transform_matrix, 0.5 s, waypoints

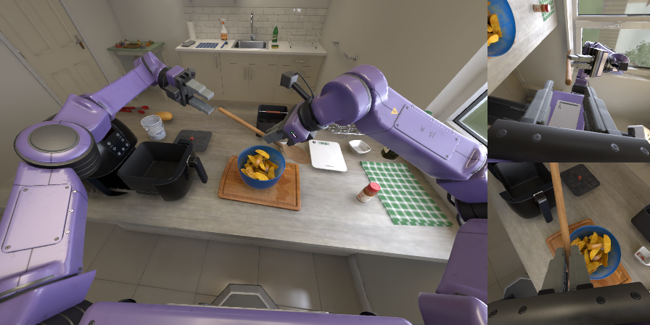R 486 -55 357, 41 53 -74, 87 -47 14, 10. L 575 127 404, -42 -87 -27, -25 -18 95, 46. Base. Head 2 48. Camera 129 3 640, 67 3 -74, 4 -100 0
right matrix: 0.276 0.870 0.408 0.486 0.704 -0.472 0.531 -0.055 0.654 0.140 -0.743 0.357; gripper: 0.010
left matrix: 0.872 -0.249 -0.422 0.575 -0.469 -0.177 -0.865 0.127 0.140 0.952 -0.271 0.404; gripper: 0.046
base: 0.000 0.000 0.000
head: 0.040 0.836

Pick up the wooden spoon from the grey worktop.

right matrix: 0.276 0.870 0.408 0.486 0.703 -0.473 0.531 -0.055 0.655 0.141 -0.743 0.357; gripper: 0.000
left matrix: 0.871 -0.257 -0.419 0.533 -0.471 -0.192 -0.861 0.037 0.141 0.947 -0.288 0.373
head: 0.041 0.836
